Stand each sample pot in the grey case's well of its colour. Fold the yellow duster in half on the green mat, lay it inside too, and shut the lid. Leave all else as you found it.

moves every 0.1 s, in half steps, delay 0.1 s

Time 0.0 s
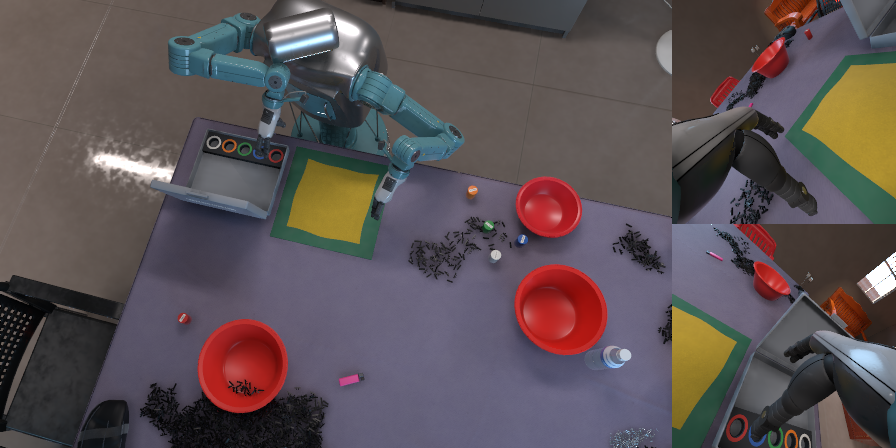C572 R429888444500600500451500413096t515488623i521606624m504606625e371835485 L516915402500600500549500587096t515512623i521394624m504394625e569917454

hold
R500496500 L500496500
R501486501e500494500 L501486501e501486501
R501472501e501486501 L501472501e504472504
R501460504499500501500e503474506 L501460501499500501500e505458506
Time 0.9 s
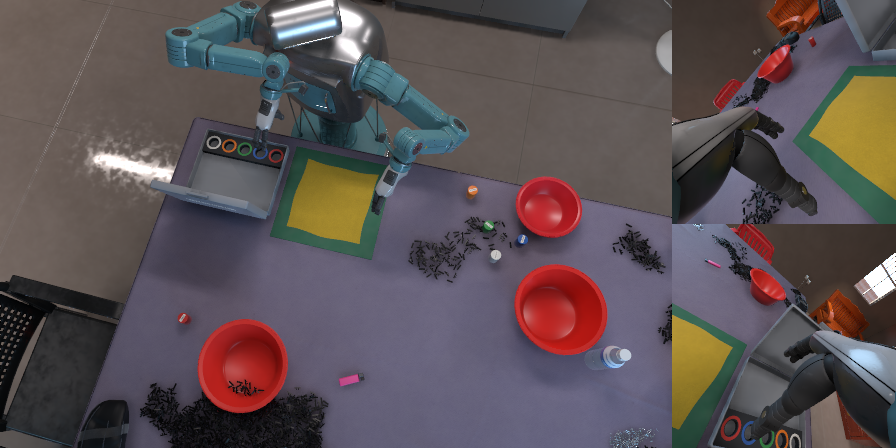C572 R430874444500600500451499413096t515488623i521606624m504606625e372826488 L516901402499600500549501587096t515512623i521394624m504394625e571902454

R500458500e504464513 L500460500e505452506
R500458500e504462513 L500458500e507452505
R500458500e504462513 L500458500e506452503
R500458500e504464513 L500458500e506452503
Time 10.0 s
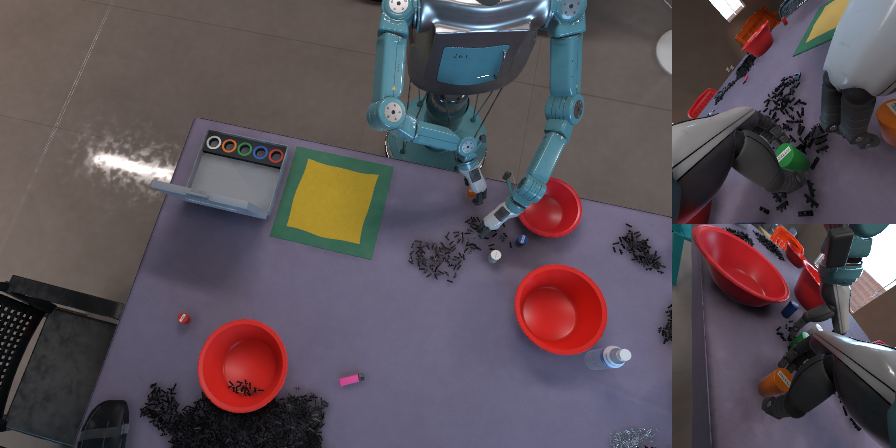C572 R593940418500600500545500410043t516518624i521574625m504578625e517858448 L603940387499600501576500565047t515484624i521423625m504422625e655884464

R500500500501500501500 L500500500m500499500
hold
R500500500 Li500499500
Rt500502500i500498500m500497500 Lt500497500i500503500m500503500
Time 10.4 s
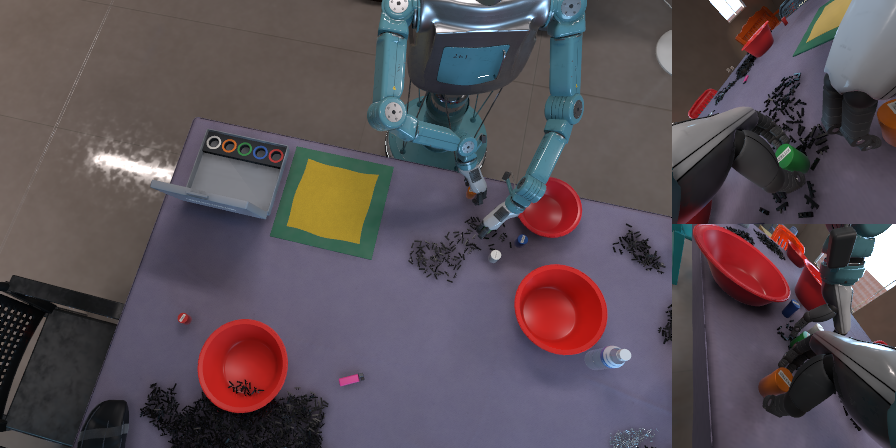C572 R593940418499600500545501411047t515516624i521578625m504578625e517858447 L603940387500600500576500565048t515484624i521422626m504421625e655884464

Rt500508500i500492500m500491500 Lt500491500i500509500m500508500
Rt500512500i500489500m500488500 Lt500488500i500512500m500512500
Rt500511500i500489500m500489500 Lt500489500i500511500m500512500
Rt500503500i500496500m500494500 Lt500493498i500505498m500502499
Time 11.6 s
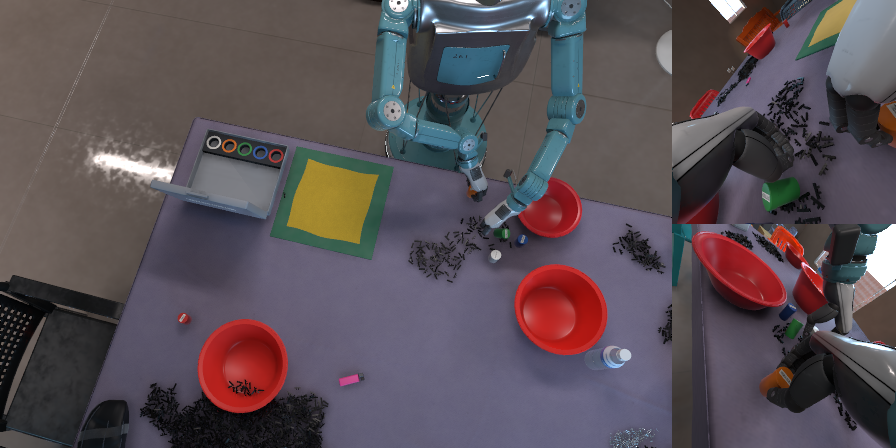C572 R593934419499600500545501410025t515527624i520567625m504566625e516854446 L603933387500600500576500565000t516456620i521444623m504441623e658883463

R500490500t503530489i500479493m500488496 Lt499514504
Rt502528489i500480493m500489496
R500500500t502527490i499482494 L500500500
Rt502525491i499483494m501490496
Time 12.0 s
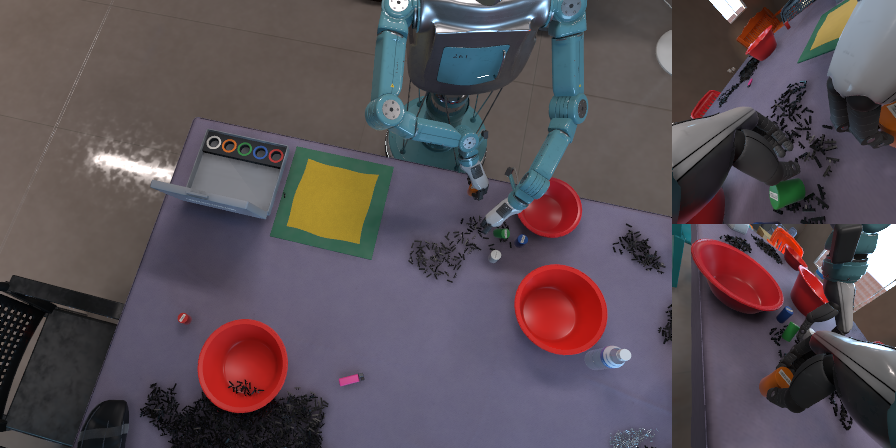C572 R593933419499600500545501410025t515527624i521567625m503566625e515853446 L603932387500600500576500565019t515470624i521437625m504436625e658882463

Ri499483495m501490497
Rt502524492i499484495
Rm501491497
hold
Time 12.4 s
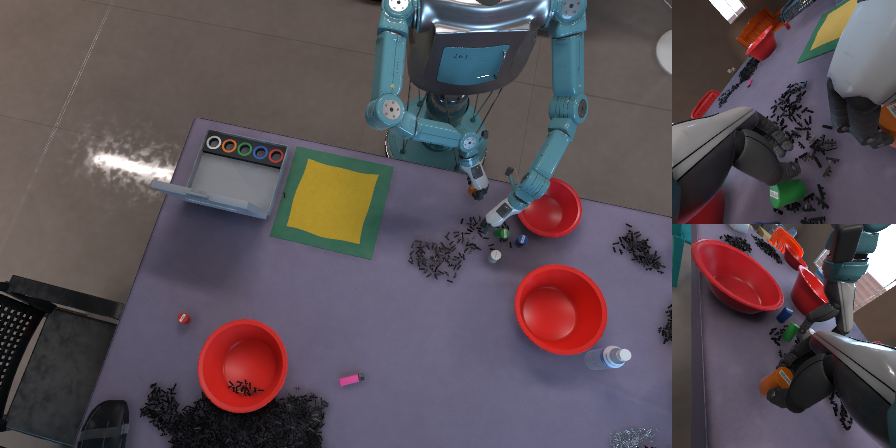C572 R593933419499600500545501410026t515526624i521567625m504566626e515853446 L603932387500600500576500565019t515471624i521437625m504436625e658882463

Rt502523493
hold
hold
Ri500485495
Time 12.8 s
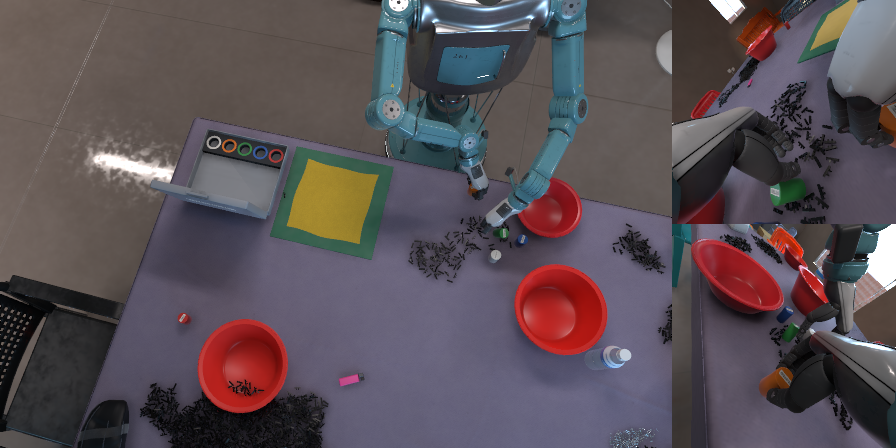C572 R593933419499600500545501410026t515526624i521567625m504566626e515853446 L603932387500600500576500565019t515471624i521437625m504436625e658882463

Rt502525492i500484495
Rt503527491i499483495m500490496
Rt503528490
Ri499482494
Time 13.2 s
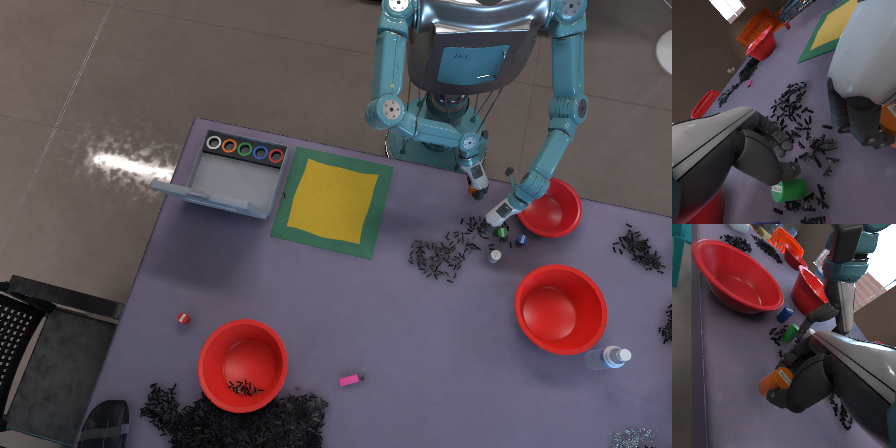C572 R593933419499600500545501410025t515526624i521567625m504566625e515853446 L603932387500600500576500565019t515471624i521437625m504436625e658882463

Ri499482494
hold
Rt503526491
hold
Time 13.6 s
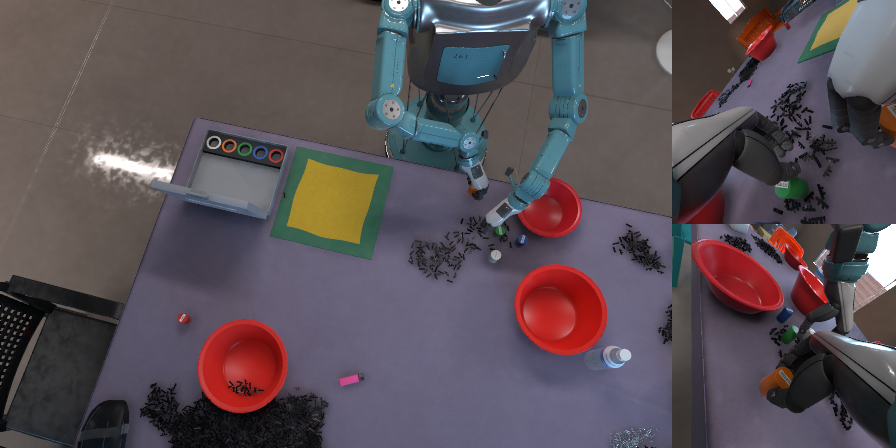C572 R593933419499600500545501410025t515526624i521567625m504566625e515853446 L603932387500600500576500565019t515471624i521437625m504436625e658882463

hold
hold
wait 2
R496488501i499483494 L507488496500496500500t500503500i500497500m500497500
R490474504 L514478492500492500500t500508500i500491500m500491500
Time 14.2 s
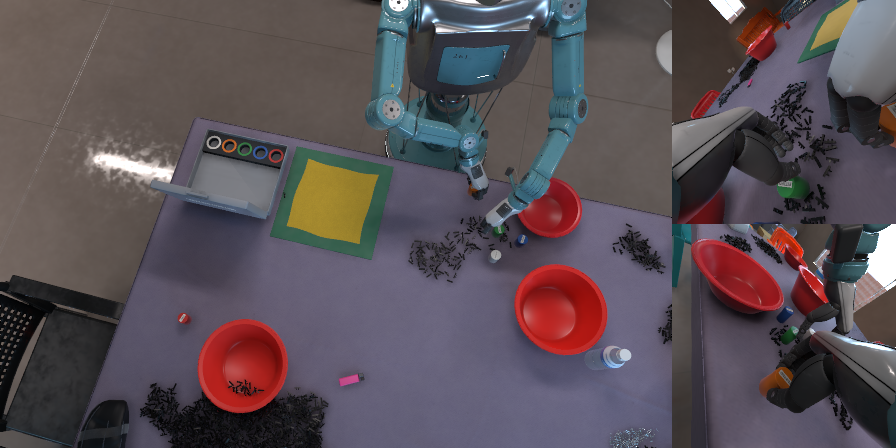C572 R592932419499600500545501410025t515526624i521567625m504566625e515853446 L604931387500600500575500566020t515471624i521436625m504435625e658882463

R481462506 L514480492500488500500t500514500i500486500m500486500
R476454509 L512490495500486500500t500517500i500483500m500483500
R464450509500504500500 L509498497500484500500t500514500i500486500m500487500
R456450508500506500500 L507500496500484500500
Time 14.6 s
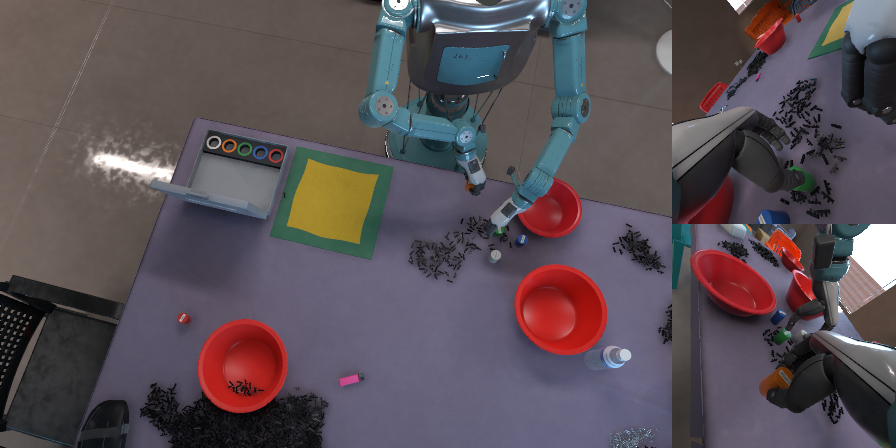C572 R587923420500600500544500410025t515526624i521567625m504566625e508846446 L606928385499600500568500573055t515488625i522418626m504418625e660882463

R447454508500508500500 L506500497500484500500
R439462508500510500500 L506500497500484500500
R433472507501512501500 L506502497499484499500
R432478506501512501500 L506502497499484499500
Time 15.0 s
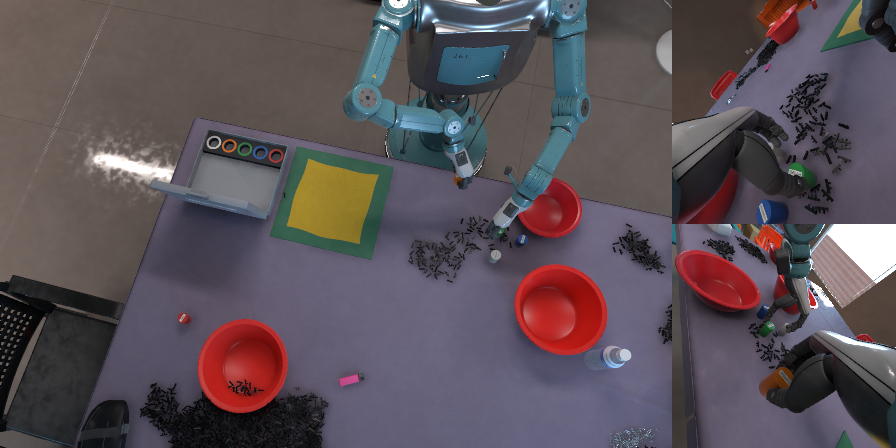C572 R574915422500600500537500407025t515526624i521567625m504566625e496841449 L608928385500600500559500581062t515491625i522415626m504415625e660883465

R430482504500512500500 L506500497500484500500
R430480504500514500500 L507500496500484500500
R430480507500514500500 L506500497500484500500
R432482506500514500500 L506500497500484500500
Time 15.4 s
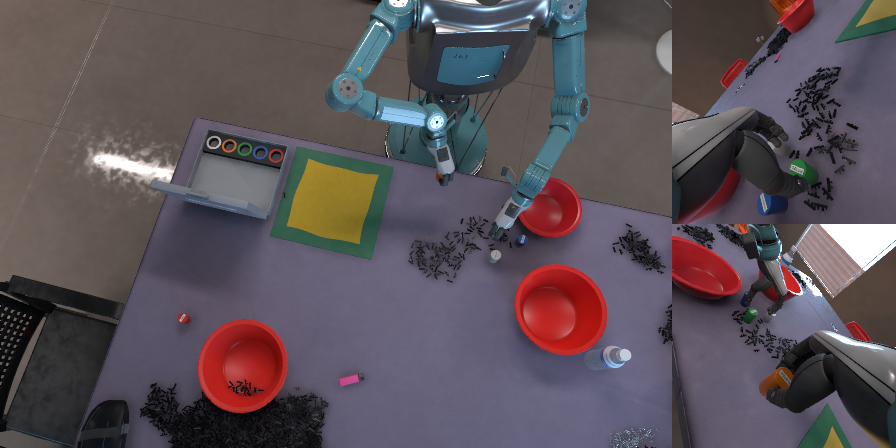C572 R560910423500600500528500404025t515526624i521567625m504566625e483838456 L609928384500600500549500587062t515491625i522415626m504415625e660885466

R432482506501512501500 L506500497500484500500
R435482506501512501500e453478538 L507500496500484500500
R442484505500512500500 L507500496500484500500
R452486504500510500500 L507500496500484500500
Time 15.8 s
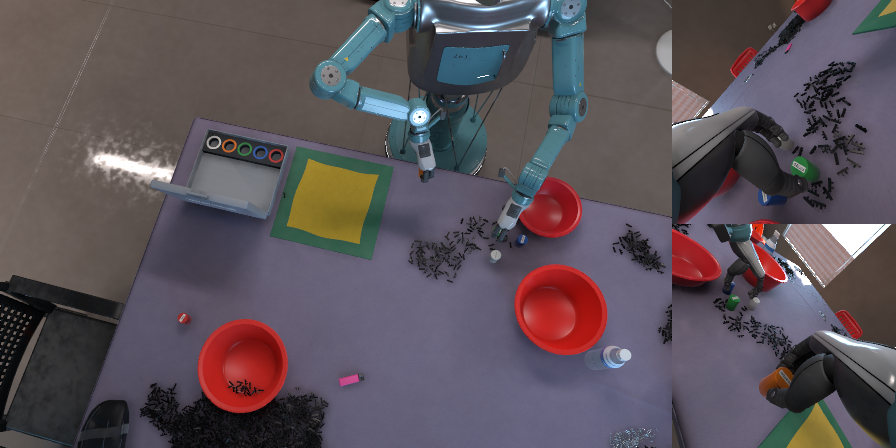C572 R546907425500600500519500402025t515526624i521567625m504566625e473834465 L610928383499600500538500592062t515491625i522415626m504415625e659885466

R465490503500506500500 L506502497499486499500
R474494502501504501500 L504502499499488499500
R487496501
L500500500501498499500
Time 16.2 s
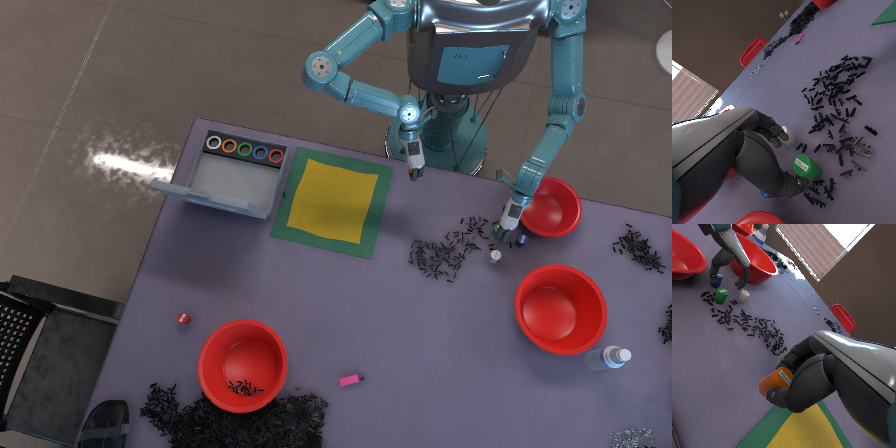C572 R540905425500600500516500401025t515526624i521567625m504566625e469833469 L611928383500600499530501595062t515491625i522415626m504415625e659886467

R500500500t502527490i499482494 L500500500
hold
hold
hold
hold
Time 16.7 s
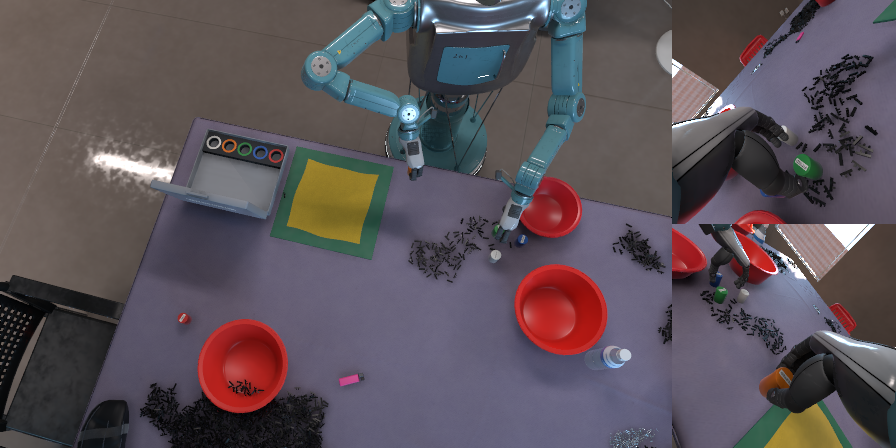C572 R540905425500600500516500401025t515526624i520567625m504566625e469833469 L611928383500600500530500595062t515491625i522415626m504415625e658886467

hold
R501500499
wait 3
L501518501t500493500i500505500m500505500
L501536501500500503500
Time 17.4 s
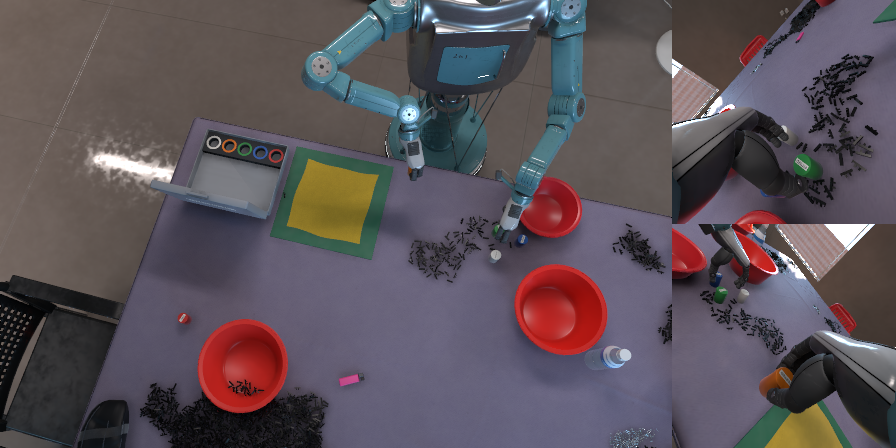C572 R540905425500600500516500401025t515526624i520567625m504566625e469833469 L612930383500600500530500595060t515490625i522415626m504416625e658886467

L501542501m500505500
L500536500m500501500
L500534500t501489498i499507499m500504499
L500532500t500498500i500502500m500501500
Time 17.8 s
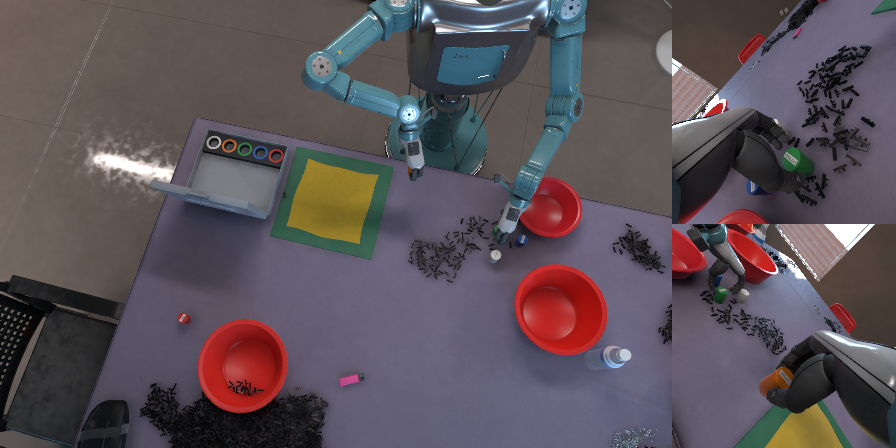C572 R540905425500600500516500401025t515526624i520567625m504566625e469833469 L612938383499600500530500595047t515483624i521421625m504421625e657888468

L500520500t500491498i500507499m500505499
Lt499506500i500498500m500500501
Lt500505500
Lt500507501
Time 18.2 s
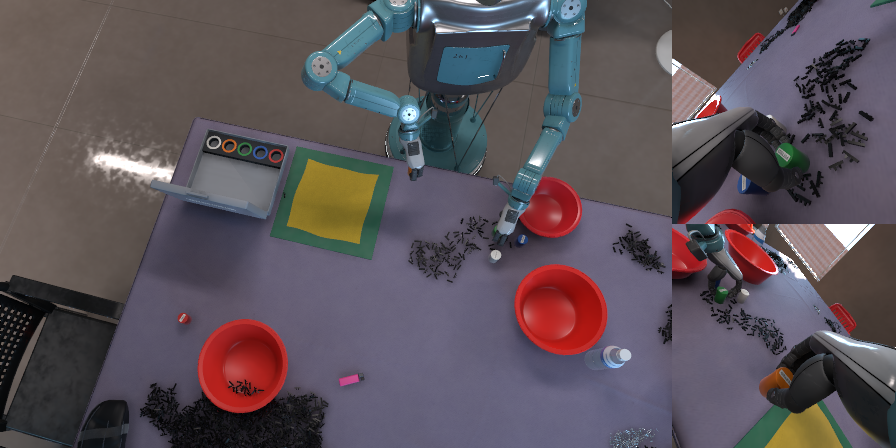C572 R540905425500600500516500401025t515526624i520567625m504566625e469833469 L612940383499600500530500595044t515482624i521423625m504423625e656888468

Rt501527491m501490496 Lm500499500
Lt500500501m500501499
Lt500493500i500506500m500507499
Lt500487500i500512500m500512500
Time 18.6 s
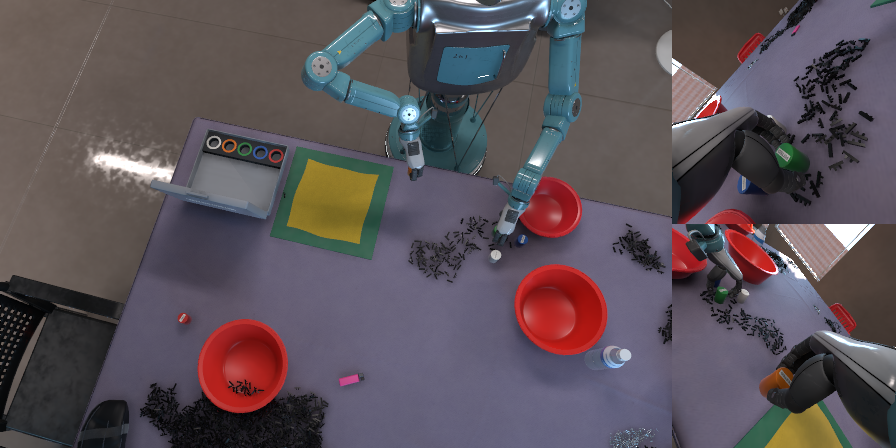C572 R540905425500600500516500401025t514526624i520567625m504566625e469833469 L612940383499600500530500595045t515483625i521423625m504424625e656888469

Rt502526491i500483494 Lt500488500m500511500
Lt500499500i500501500m500499500
Rt502525492i500484495 Lt501490498i500505499m500502499
Lt502477492i499514496m500506497
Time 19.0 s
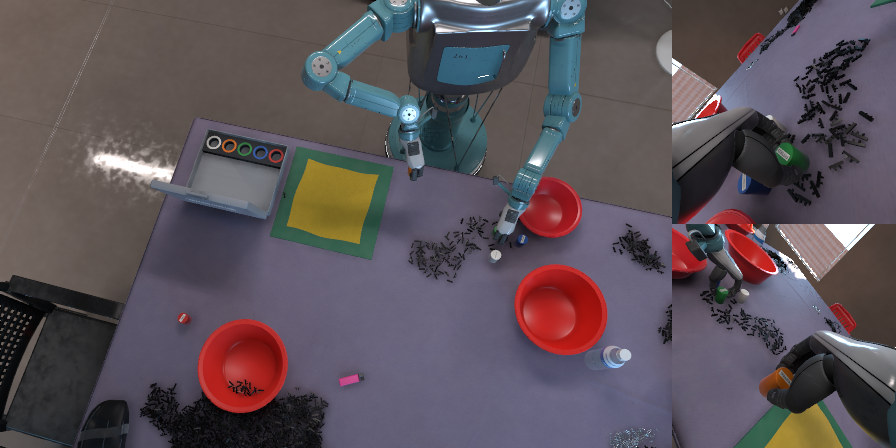C572 R540905425500600500516500401025t514526624i521567625m504566625e469833469 L612940383499600500530500595030t515475624i521430625m504431625e656888469

Lt503467487i499522493m500511496
Lt502475491i499519494m500508497
L500484500t502474491i499521494m501510497
L500460500t503474490i499522493
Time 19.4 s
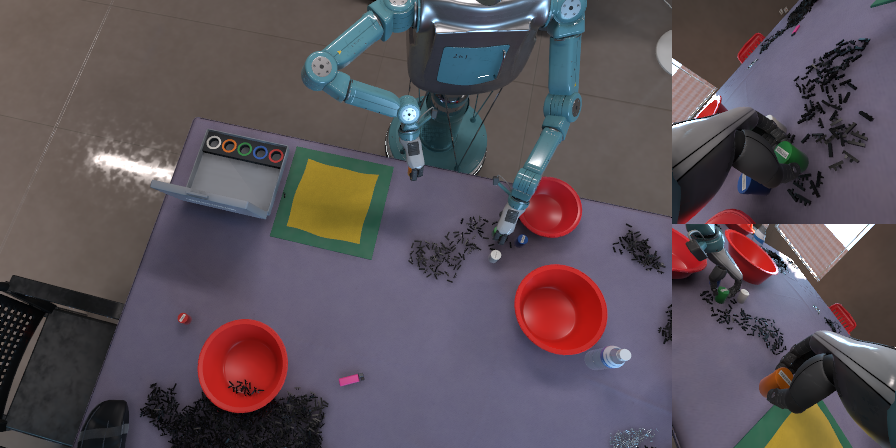C572 R540905425500600500516500401025t514526624i522566625m504566625e469833469 L612939383499600500530500595025t515472624i521431625m504432624e657888468

L501430504t503473490m501510497
L505408512500498500500t503471489
L515400527500496500500t503470488i500523492m500511496e538486497
L527406546501494499500
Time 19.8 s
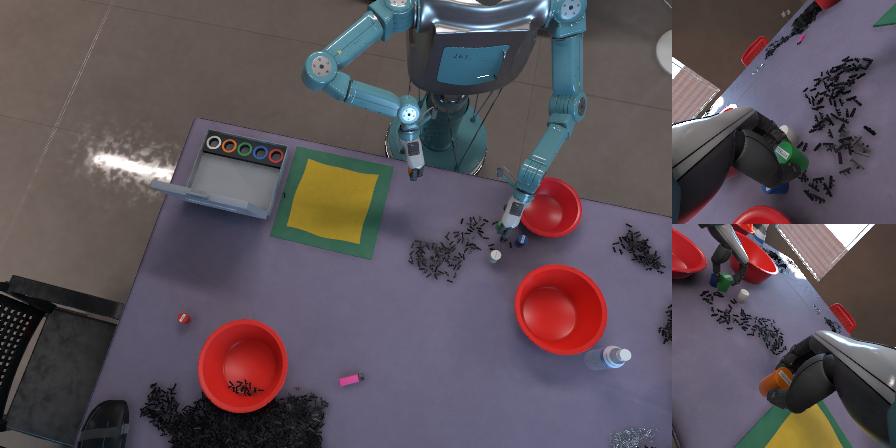C572 R540905425500600500516500401025t514526624i522566625m504566625e469833469 L613922386499600499529501596025t515472624i521431625m504433625e662886468

L537426569501492499500i499522492
L545448587501490499500t503471489
L550466595501488499500
L553476598501488499500t503472489i499521493m501509497
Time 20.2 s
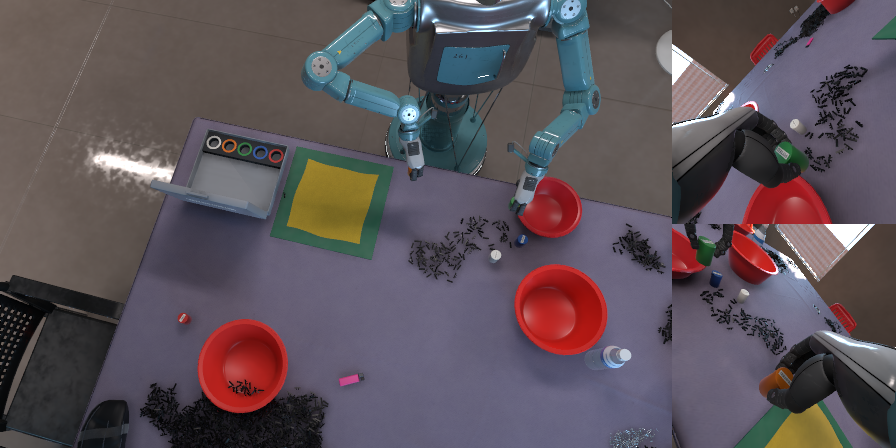C572 R540905425500600500516500401025t514526624i522566625m504566625e469833469 L622909403500600499522501598025t515472624i521431625m503434625e674888476

L553482598503488500500
Rt503525492m500491497 L550484595503488500500t502473490i499520494m501508497
L541486579501490499500t502474490i499519494
L530490559501494499500t502474491
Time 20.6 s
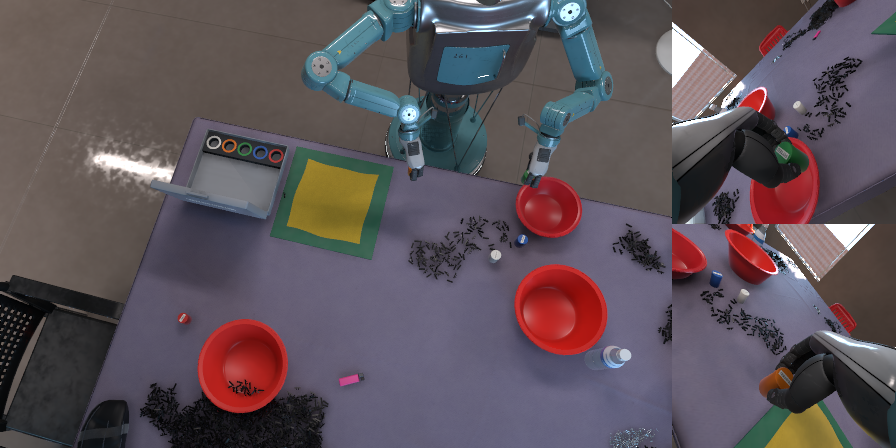C572 R540905425500600500516500401025t514526624i522566625m504566625e469833469 L632905422500600499514501599025t515472624i521431625m504433625e686890489

L519496535503496500500t502475491
L508500514
hold
L500500500501500499500
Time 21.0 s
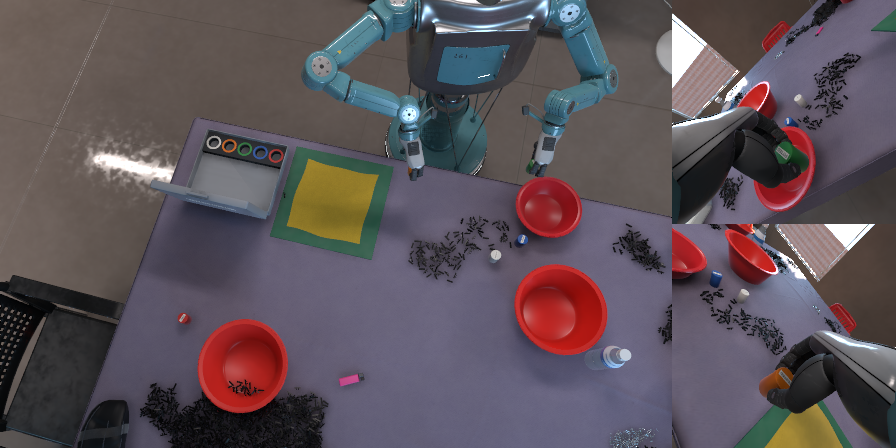C572 R540905425500600500516500401025t514526624i522567625m504566625e469833469 L635905427500600500512500599025t515472624i522431625m504433625e688890492

hold
hold
B500497497
Rt504525492 B501490489
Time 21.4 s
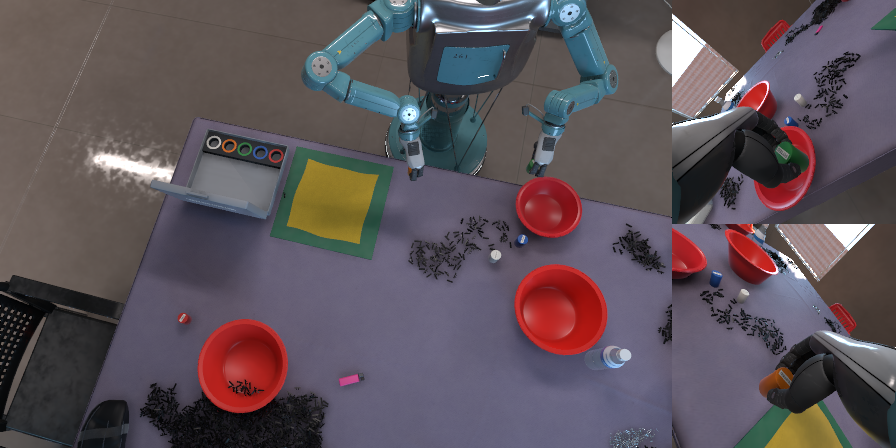C572 R540905425499600500515500401025t514526624i522567625m504566625e468833469 L634905426500600500513500599025t515472624i522431625m504433625e688890491

B502481478
B503471466
B503462456
Rt503526491 B503455448
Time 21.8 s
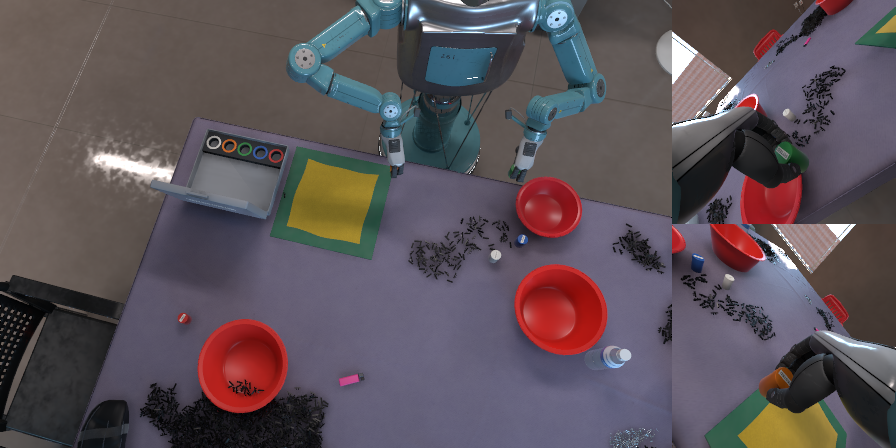C572 R517905429499600500506500400025t515526624i522567625m504566625e450833480 L611905421500600500522500597025t515472624i522431625m504433625e671890480

B503448440
B503443433
Rt503527491i498483494m501490496 B503439429
B504436426
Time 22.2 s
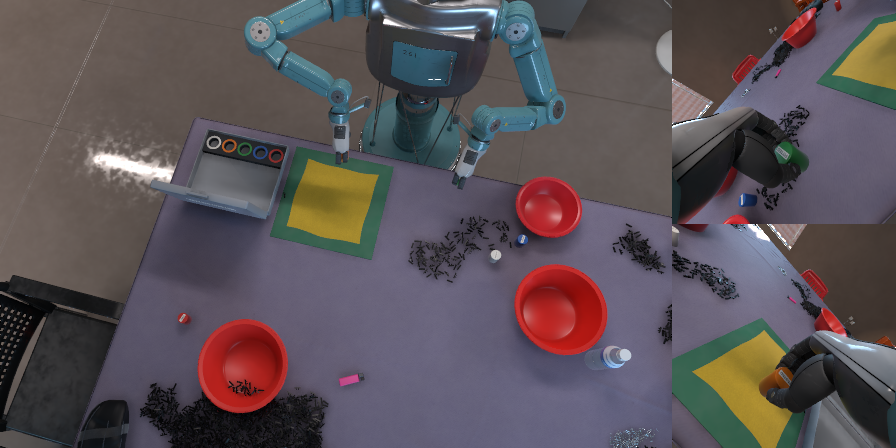C572 R472905444500600500485500401025t515526624i521567625m504566625e417833508 L562905418501600500541500591025t515472624i522431625m504433625e633890463

B504434424
B503434424
Lt503476492m501508497 B502436425
L501498501499500501500 B503439429
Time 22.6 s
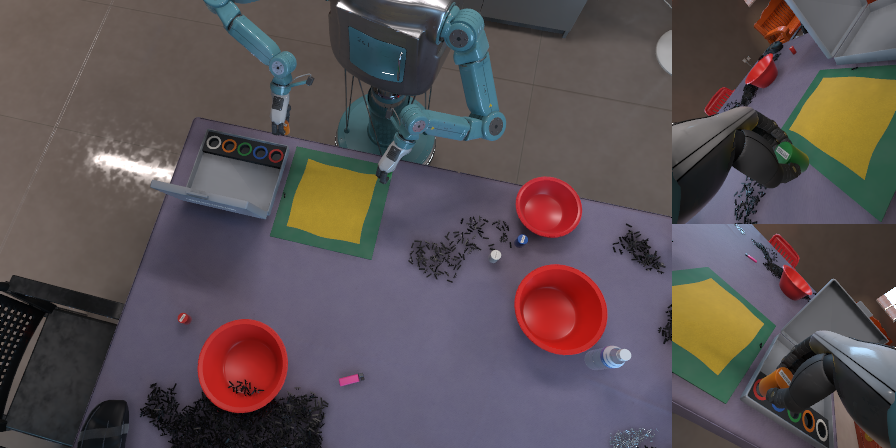C572 R424905473500600500463500407025t516526624i520567625m504566625e385833548 L505905426501600500562499579025t515472624i522431625m504433625e585890454

Rt503528490i500482494 B503444434
B503450441
L503500500 B503456449
B503463457
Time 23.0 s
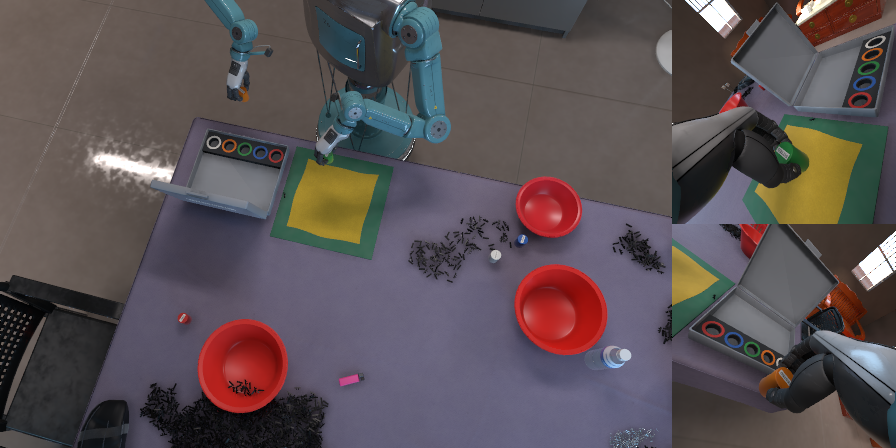C572 R392905504500600500446500416025t516526624i521567625m504566625e368833584 L463905442500600499575500566025t515472624i522432625m504433625e547890455

Lt503475491i498519494 B502472467
B502482478
R504498499 B501491489
Lt503474491m501509497
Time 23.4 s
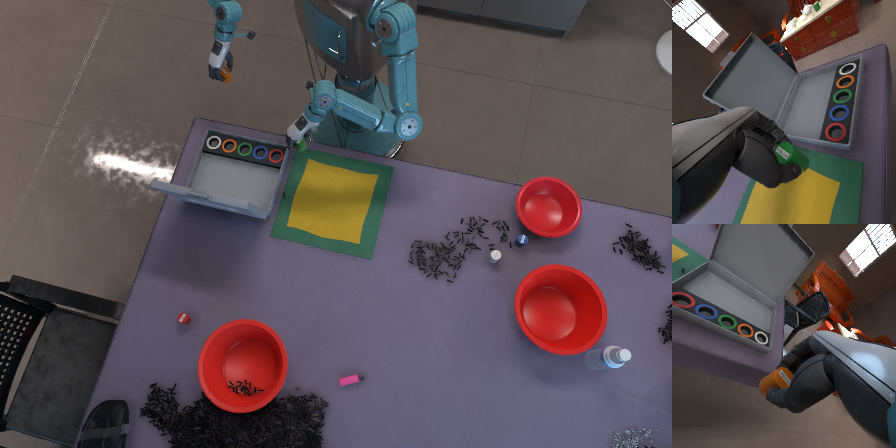C572 R381905518500600500440500420025t516526624i521567625m504566625e363833599 L448905451500600499580500560025t516472624i521431625m504434625e532890457

Lt502473490i499520493
hold
Rt502528490
hold
